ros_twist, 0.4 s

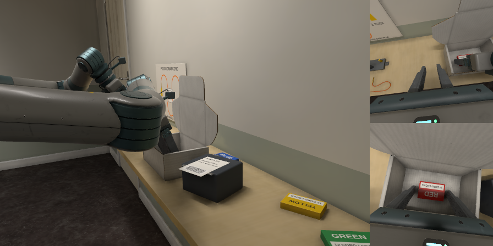R 693 14 22, 36 0 -93, 0 -100 0, 105. L 640 199 144, 59 0 -81, 0 -100 0, 36. Base. Camera 370 -809 336, 40 89 -21, 91 -42 -4

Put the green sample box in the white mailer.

right_twist: {linear: {x: -0.008, y: -0.059, z: 0.186}, angular: {x: 0.00, y: -0.01, z: -0.12}}
right_gripper: {position: 0.082}
left_twist: {linear: {x: 0.000, y: 0.000, z: 0.000}, angular: {x: 0.00, y: 0.00, z: 0.00}}
left_gripper: {position: 0.036}
cmd_vel: {linear: {x: 0.000, y: 0.000}, angular: {z: 0.000}}
